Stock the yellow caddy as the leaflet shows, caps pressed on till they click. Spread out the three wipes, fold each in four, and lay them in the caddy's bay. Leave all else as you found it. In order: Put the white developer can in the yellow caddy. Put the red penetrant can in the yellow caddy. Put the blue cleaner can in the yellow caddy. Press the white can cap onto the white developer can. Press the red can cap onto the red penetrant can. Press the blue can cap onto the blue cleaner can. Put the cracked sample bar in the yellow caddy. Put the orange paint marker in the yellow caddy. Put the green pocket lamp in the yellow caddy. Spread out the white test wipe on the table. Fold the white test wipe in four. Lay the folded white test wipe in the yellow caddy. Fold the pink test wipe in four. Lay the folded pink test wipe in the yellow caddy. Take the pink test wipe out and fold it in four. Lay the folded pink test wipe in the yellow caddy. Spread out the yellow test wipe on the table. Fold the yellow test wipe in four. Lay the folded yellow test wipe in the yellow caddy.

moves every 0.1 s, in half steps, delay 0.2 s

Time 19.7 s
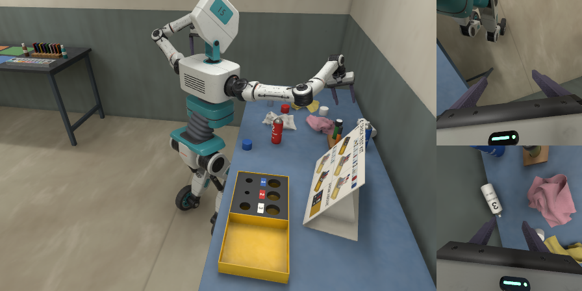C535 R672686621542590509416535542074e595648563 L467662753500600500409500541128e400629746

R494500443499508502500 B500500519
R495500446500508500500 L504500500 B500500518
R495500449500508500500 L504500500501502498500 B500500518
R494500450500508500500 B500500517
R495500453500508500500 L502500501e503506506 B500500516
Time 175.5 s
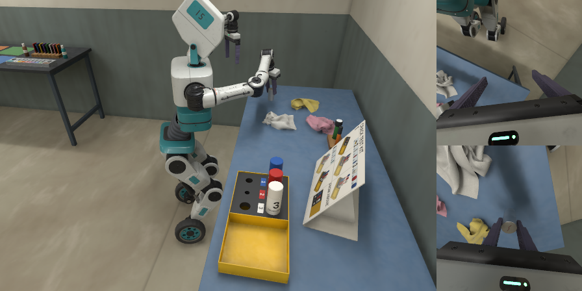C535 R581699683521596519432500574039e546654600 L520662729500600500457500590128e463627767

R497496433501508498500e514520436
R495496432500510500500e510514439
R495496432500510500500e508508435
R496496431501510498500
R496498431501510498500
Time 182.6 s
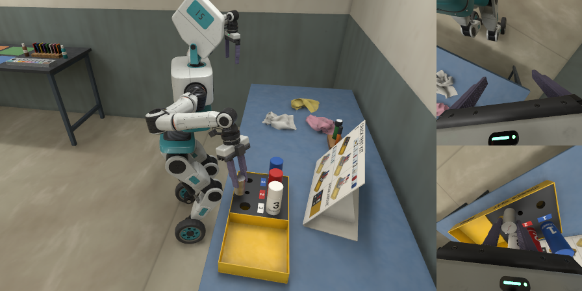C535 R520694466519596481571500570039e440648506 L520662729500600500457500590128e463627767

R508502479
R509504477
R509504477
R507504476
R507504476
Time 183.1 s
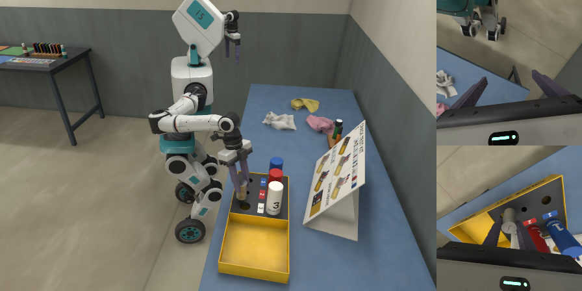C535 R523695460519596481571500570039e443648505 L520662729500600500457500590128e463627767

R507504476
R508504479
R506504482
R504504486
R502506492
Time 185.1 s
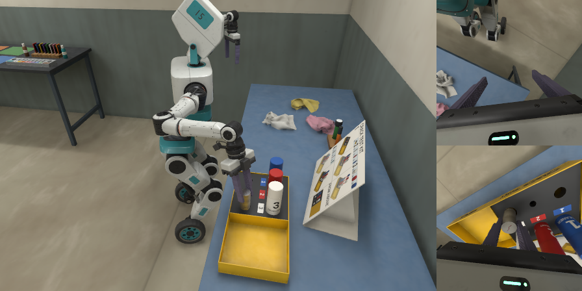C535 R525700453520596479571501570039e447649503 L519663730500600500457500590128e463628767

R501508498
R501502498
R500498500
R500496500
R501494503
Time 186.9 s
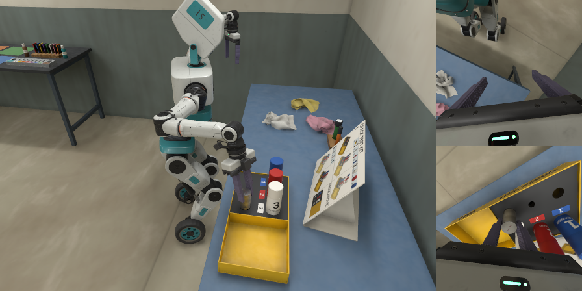C535 R525700454519596480571500570039e447649503 L520662729500600500457500590128e463627767

R499500502
R500500500
R500500500
hold
hold
R500502500
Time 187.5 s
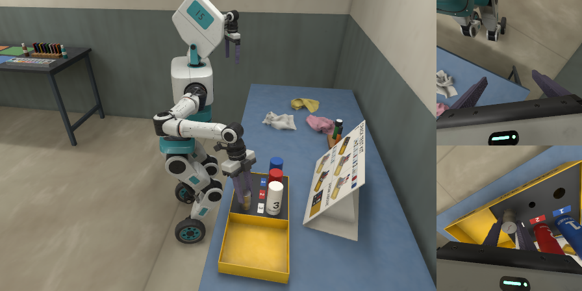C535 R525701454519596481571500570039e447649503 L520662729500600500457500590128e463627767

R500506500
R500510500
R499512502
R499514502
R500518500
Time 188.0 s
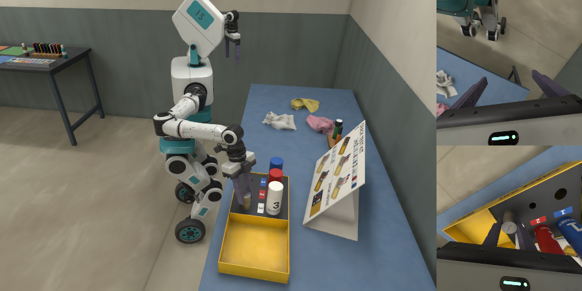C535 R525703454519596481571500570039e447649503 L520662729500600500457500590128e463627767

R500518500
R500518500
R499516502
R500512500
R500508500
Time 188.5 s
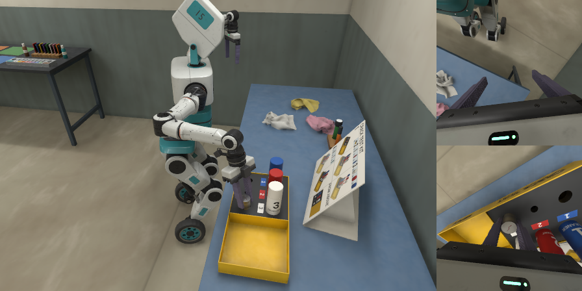C535 R525709454519596481571500570039e446649503 L520662729500600500457500590128e463627767

R500504500
hold
hold
R500500500500500500513
hold
hold
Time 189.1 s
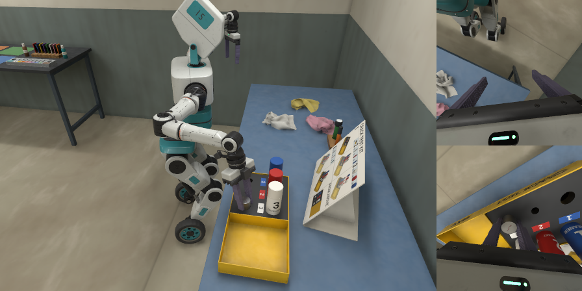C535 R525710454519596481571500570039e446650503 L520662729500600500457500590128e463627767

hold
hold
hold
R499494502e497506501
R498488503
R495478504
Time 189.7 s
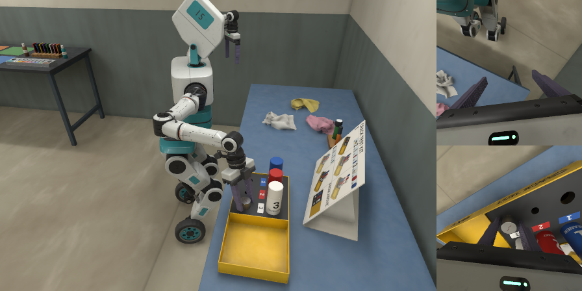C535 R525710454519596480571500570052e446650503 L520662729500600500457500590128e463628767

R493470508
R494464510
R494464515
R494468526498498499500
R493472540497496498500
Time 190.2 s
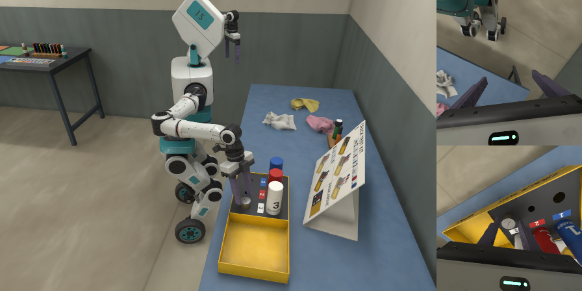C535 R523702456520596480571500570052e444649504 L520662729500600500457500590128e463628767

R494476550497496498500e472502512
R497478556498494496500e472506512
R498480559498492496500e474502513
R498480563498492496500e476498514
R506482566498492496500e480500511
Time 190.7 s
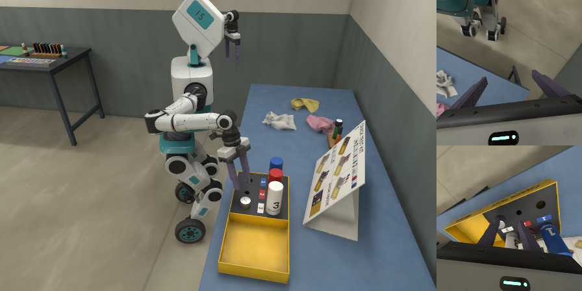C535 R522695470523595478568501574052e437648508 L520662729500600500457500590128e463627767

R516486565499490495500e490504506
R529492566497488494500e498510499
R539498564495486493500e507506495
R545500566496486491500e516500493
R547498567498486492500e518502489
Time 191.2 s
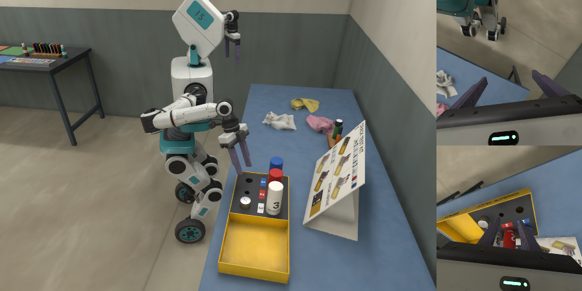C535 R528692488531592476560500580052e434649509 L520662729500600500457500590128e463627767

R547498567496484491500e526506487
R545500566495484493500
R547498567495484493500
R550498566498484492500
R553498561498484492500
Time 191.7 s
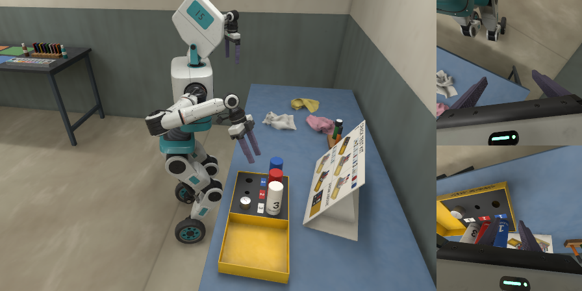C535 R540691506541588477548500588052e442650505 L520662729500600500457500590128e463627767

R556496556497482494500
R561494554499480495500
R564494553500480496500
R565492552500480496500
R564492549500480496500
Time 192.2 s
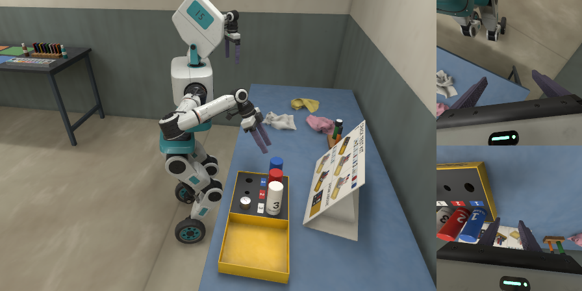C535 R556690522549585483532500595052e458650500 L520662729500600500457500590128e463627767

R562494548500480496500
R562494548500482496500
R561492550499482495500
R563492551499480495500
R563492551499480495500
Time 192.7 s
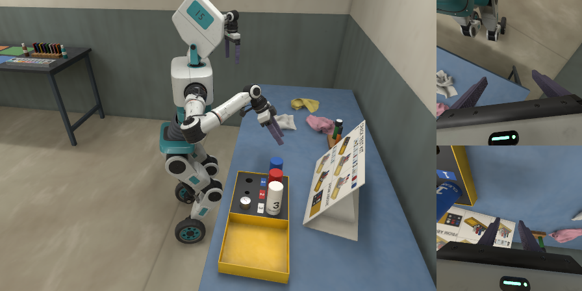C535 R574688536554584493514499599052e479654499 L520662729500600500457500590128e463627767

R563492551500480496497
R562494548500482496497
R562494545500484496500
R555494537499486497500e556508519
R551496528499490497500e545500517
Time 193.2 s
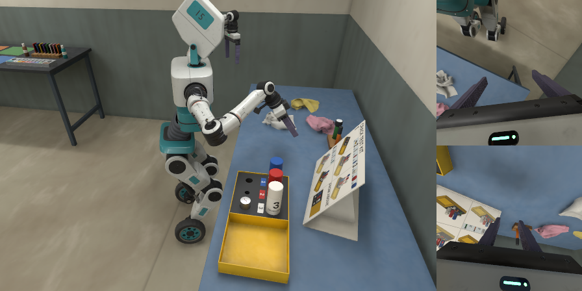C535 R591686550557582503497499600049e499660503 L520662729500600500457500590128e463627767

R547496518499494497500e540502519
R543498514500496500500
R544498512500496500500
R544498512500496500500
R542498511
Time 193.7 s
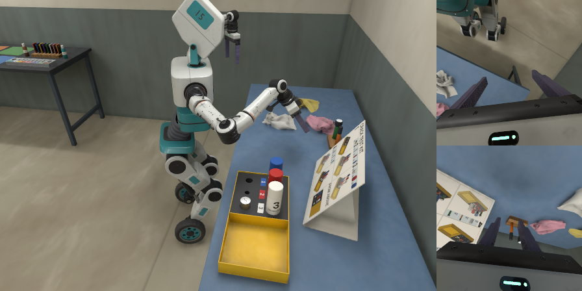C535 R604686555557582506490500599049e511661509 L520662729500600500457500590128e463627767

R542498511500498500500
R542498511499496502500
R544498512
R543498514500498500500
R543498514500496500500
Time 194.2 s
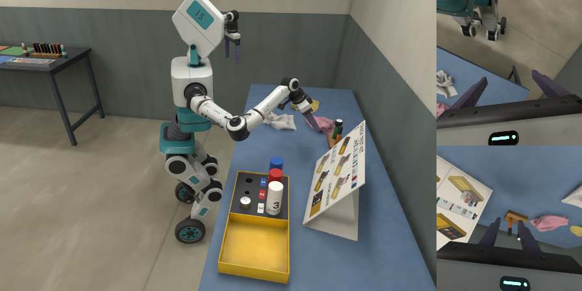C535 R616685558555583508487500599049e521661516 L520662729500600500457500590128e463627767

R542498511
R542498511500498500500
R542498511500496500500
R542498511
R542498511498498499500
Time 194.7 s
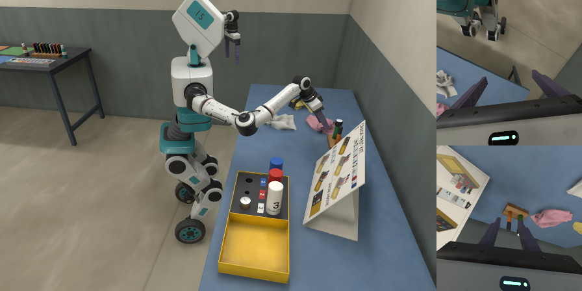C535 R628685562554583510483499599049e530660524 L520662729500600500457500590128e463627767

R541498513498496499500
R540498512
R534498508500498500500
R522498506
R511498504500500500500
